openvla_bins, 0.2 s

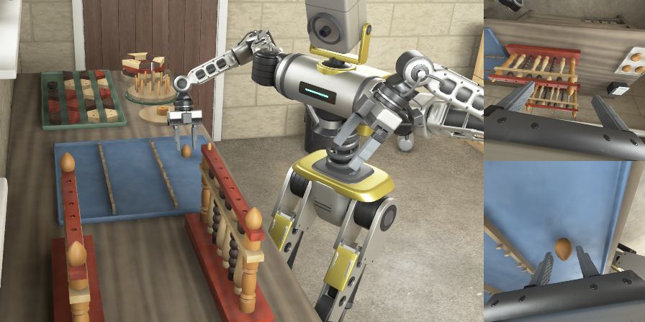R -186 -48 2129, 5 100 8, 96 -7 28, 44. L 215 -21 1298, -58 76 29, 11 43 -90, 110. Base. Camera 918, 6 -90 -43

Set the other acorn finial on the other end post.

128 136 132 128 128 128 103 128 128 128 128 128 128 255 128 128 128
